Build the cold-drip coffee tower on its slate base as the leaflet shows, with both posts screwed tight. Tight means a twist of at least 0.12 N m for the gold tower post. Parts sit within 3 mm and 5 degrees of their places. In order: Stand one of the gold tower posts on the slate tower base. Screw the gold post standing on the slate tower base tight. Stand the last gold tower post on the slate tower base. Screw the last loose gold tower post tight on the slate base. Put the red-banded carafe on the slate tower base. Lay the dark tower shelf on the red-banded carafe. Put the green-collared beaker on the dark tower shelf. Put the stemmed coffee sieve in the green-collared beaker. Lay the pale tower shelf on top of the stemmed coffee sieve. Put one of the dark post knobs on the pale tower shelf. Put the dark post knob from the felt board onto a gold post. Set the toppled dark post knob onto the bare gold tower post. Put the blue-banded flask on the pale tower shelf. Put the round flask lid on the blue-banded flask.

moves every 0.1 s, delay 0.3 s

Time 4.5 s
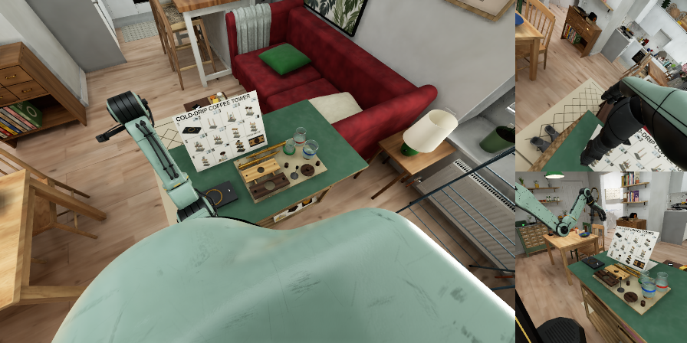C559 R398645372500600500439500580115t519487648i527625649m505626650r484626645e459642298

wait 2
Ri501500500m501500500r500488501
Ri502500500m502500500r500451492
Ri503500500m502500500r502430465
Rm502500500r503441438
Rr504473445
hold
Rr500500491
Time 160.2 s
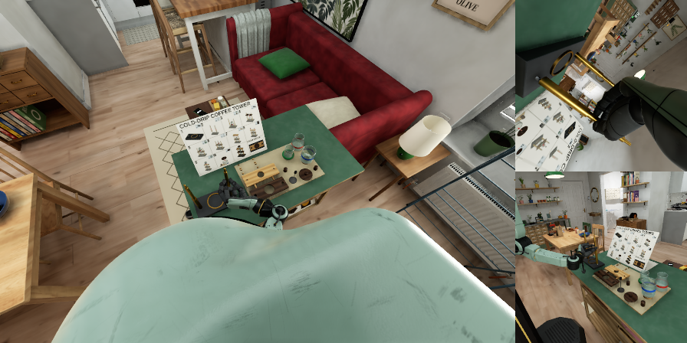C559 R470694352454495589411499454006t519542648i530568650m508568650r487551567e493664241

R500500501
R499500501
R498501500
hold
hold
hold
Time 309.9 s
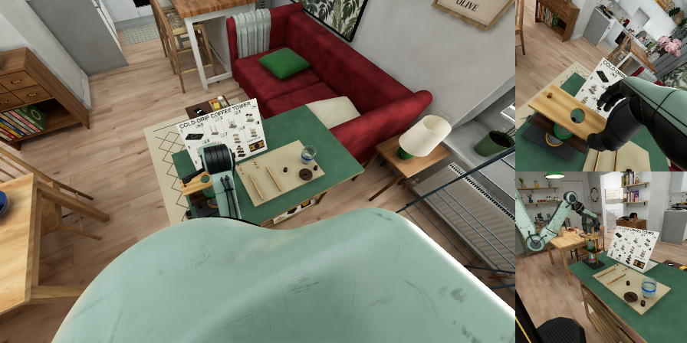C559 R464663353500600500458500591056t519518649i531593650m508594650r487548579e493662265

R543517523t500502500i500496500m500496500
R542521522501501499500t500499500i499500500m500499500
R540524521t500504499i499497499m500496499r500500499
R539527520500501499500t500501500i500499500m500499500r500500501
R537529519t500502500i500499500m500498500r500500501
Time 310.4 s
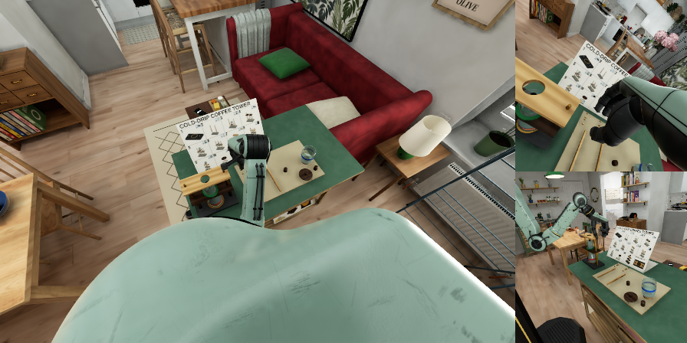C559 R489670366499600500459500591035t520529649i531583650m508583650r487548580e499661271

R536530519501501500500t501508499i500496500m500496499r500500498
R536532519t500501500i500500501m500499500r500500499
R535534518501501499500t500499500i500501500m500502500r500500501
R534534517t499496501r500500501
R533535517501501499500
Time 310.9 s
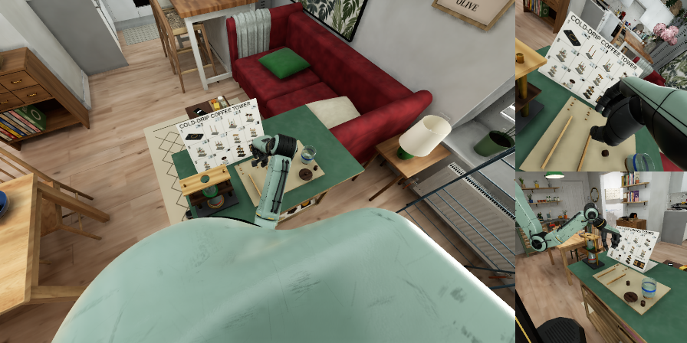C559 R508684377499600499460500592029t520532648i531581650m508580650r487548580e504659275

R533535517
R532535516
R529532514501501499500
R524528512
R518521509
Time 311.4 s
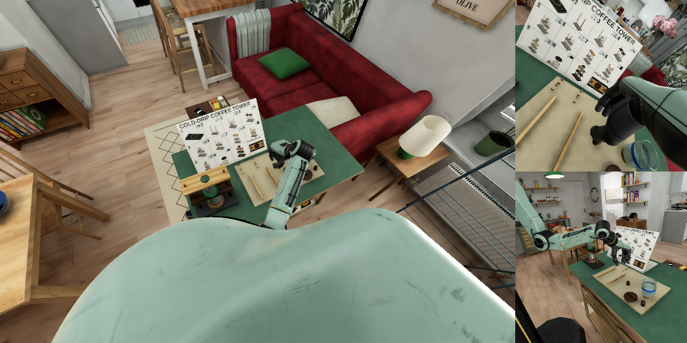C559 R530705387499600500461500592032t519531649i531582650m508582650r487548579e513655284

R512514506
R505507503
R500502501
R499500500
hold
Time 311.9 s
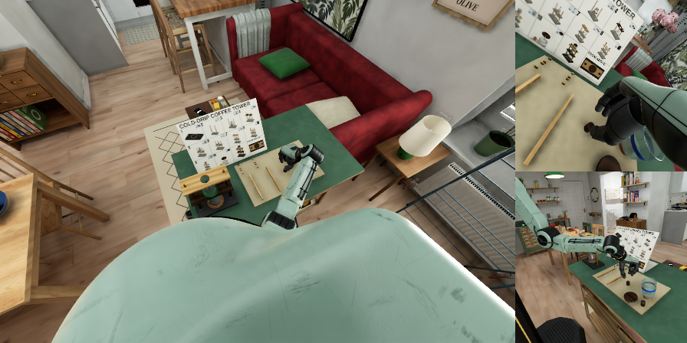C559 R541718393499600500462500592032t519531649i531582650m508582650r487548579e518651290

R500501500
R500508500
R500515500
R499517499499501500500
R499516500
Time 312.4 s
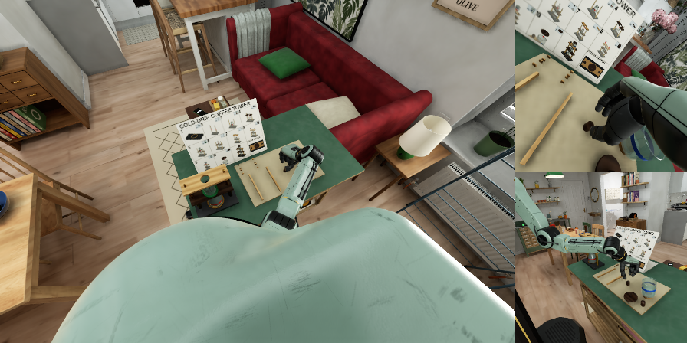C559 R541718393500600501462499592032t519531649i531582650m508582650r487548579e518651291

R500514500500500499500
R500512500
R500511500
R500509499
R500505499
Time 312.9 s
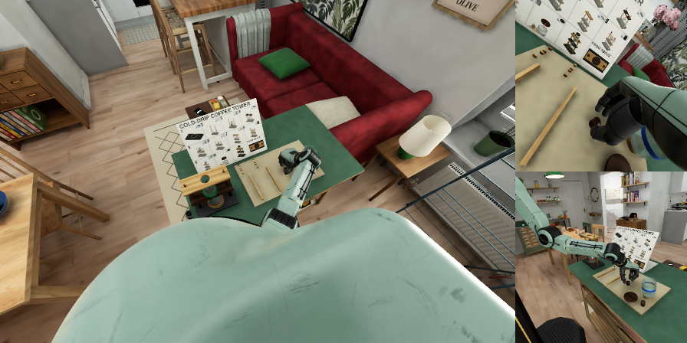C559 R541727393500600499463501593032t519531649i531582650m508582650r487548579e519650292

hold
hold
Rt500503500i500499500m500499500
Rt500506500i500496500m500495500
Rt500506500
Rt500505500i500496500m500495500
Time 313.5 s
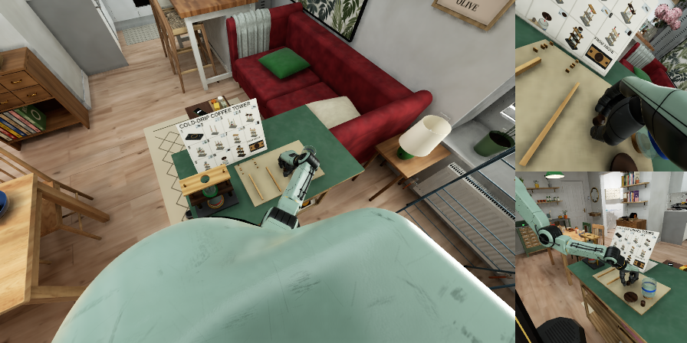C559 R541731393500600500463500593032t519531649i531582650m508582650r487548579e519650293

Rt500505500i500496500m500495500
Rt500504500i500496500m500495500
Rt500505500i500496500m500495500
Rt500500499i500496500m500501500
Rt500502499i501500500m500499499
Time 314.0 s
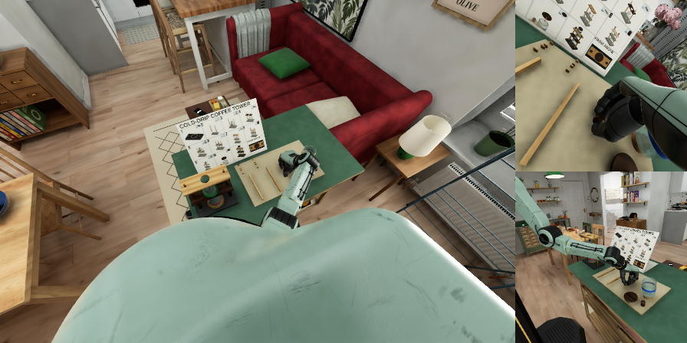C559 R541731393500600500463500593017t520539649i531576650m508575650r487548579e519650293

Rt501511497i499497499m500495498r500500499
Rt502519495i499493498m500491497r500500496
Rt501519494i498492497m499491497
Rt501517494i499491497m499491496r500500496
Rr500500497
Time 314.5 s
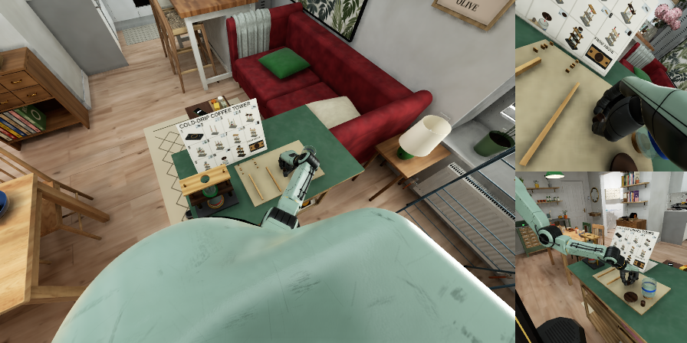C559 R541731393500600500463500593014t520540649i531574650m508574650r487548579e519650293

Rt501516495r500500497
Rm500490496r500501497
hold
R500498500r500501497
R500490500
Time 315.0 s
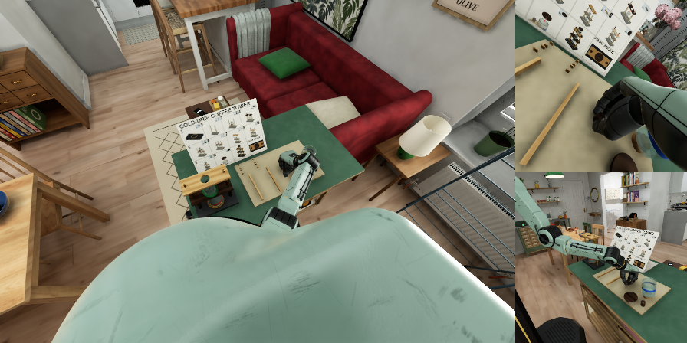C559 R541731392500600500463500593011t520543648i531573649m507573650r487549573e519650293

R500481500r500501497
R498471500
R495463499t501517494i498492497r500501498
R490458496500499500500t501519493i498491497m500489495r500501499
R485454494500498501500t502522492i497490497m500488495
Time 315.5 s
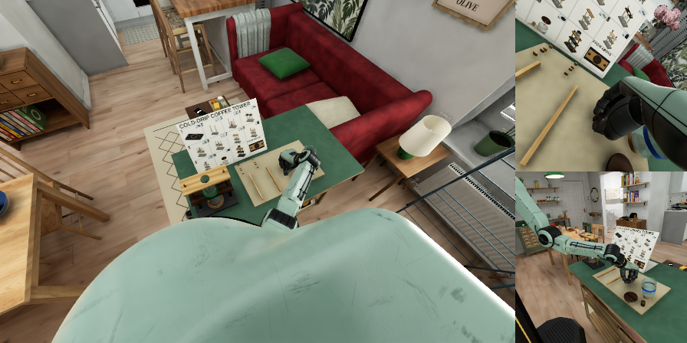C559 R541724392501600500463500593011t520543648i531573649m508573650r487550569e518651290

R478455492499497501500t502523491i497489496m500487494
R473457490499497500500
R470461488499497500500
R467464487499497501500
R464466486499497501500
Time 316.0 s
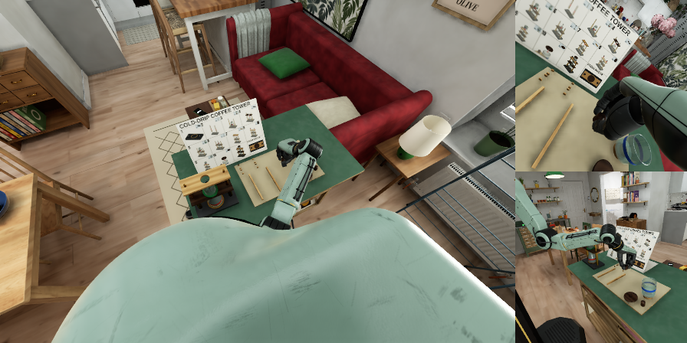C559 R532700389501600501460500592011t520543648i531573649m508573650r487551567e513655285

R462469485499496501500
R460472484499496501500
R459474482499497500500
R458475482499497500500
R457477481499496501500
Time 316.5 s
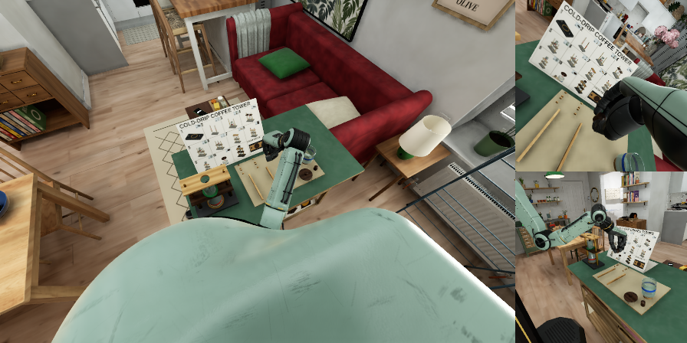C559 R516682382501600501455500589011t520543648i531573649m508573650r487551567e508657282

R456479480499496501500
R456481480499497501500t501522492
R456483479499497501500
R456484478499497501500
R455486477499497501500
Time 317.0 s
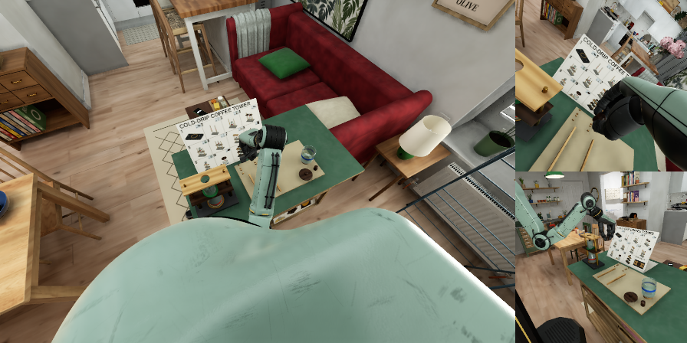C559 R490668371501600500450500586011t520543648i531573649m508573650r487551567e499659276

R455487477499497500500
R456489477499497500500
R456490476500497501500
R456491475500497501500
R456493475
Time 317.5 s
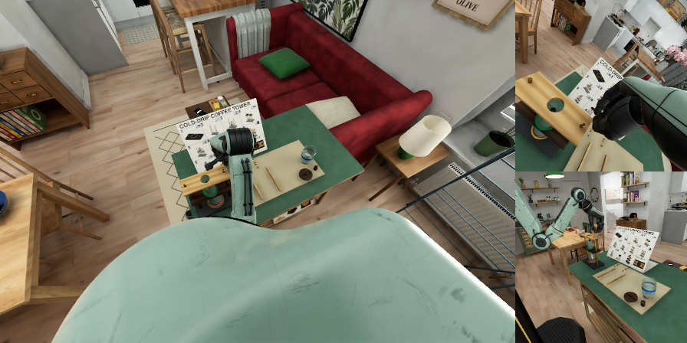C559 R465659358502600500445501584011t520543648i531573649m508573650r487551567e492660273

R458495476499498501500
R462496477499497501500
R469497481
R476500485500498500500
R485507491
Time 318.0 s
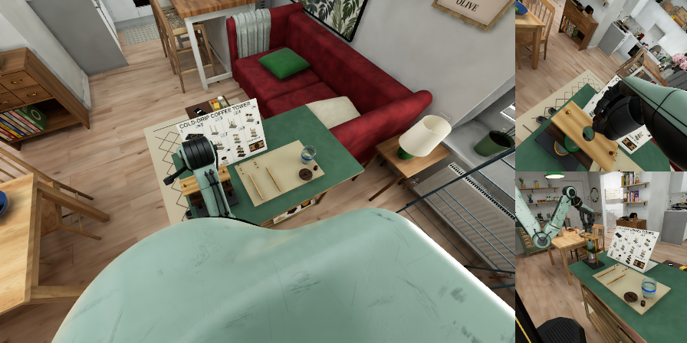C559 R443656345501600500442501582011t520543648i531573649m508573650r487551567e487661269

R493512496
R498508498t499519493i498490497m499488495
Rt499515495i499492498m499490496
R500500500
hold
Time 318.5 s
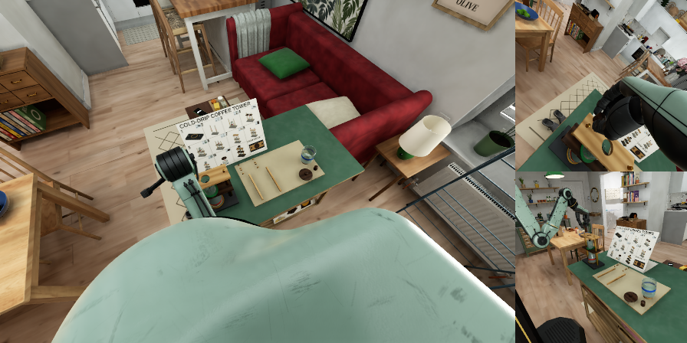C559 R432658338502600500440501580011t520543648i531573649m508573650r487551567e485661265

R500501500
R500502500500500501500
R501504500
R501505499501500501500
R501505499502500501500
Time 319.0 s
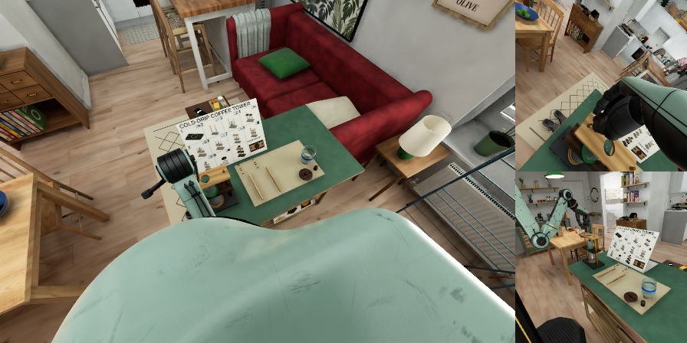C559 R432659338501600500440501580011t520543648i531572650m507573650r487551567e485662265

R501505499
R500505499501500501500
R500506499501500501500
R501506499501500501500
R501505499501500501500
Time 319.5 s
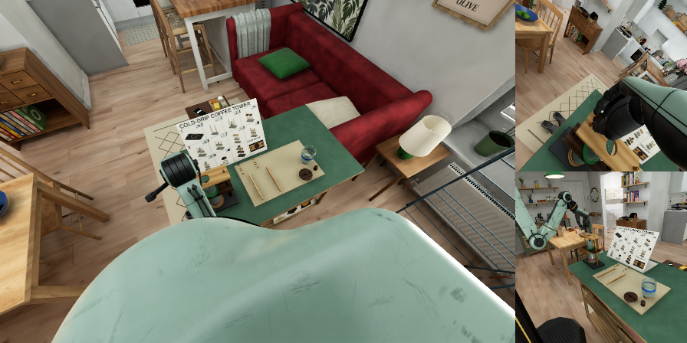C559 R432661338499600502440498580011t520543648i531572650m507573650r487551567e488662261

R501505500501500501500
R501505500
R500504500
R500504499
R500504499
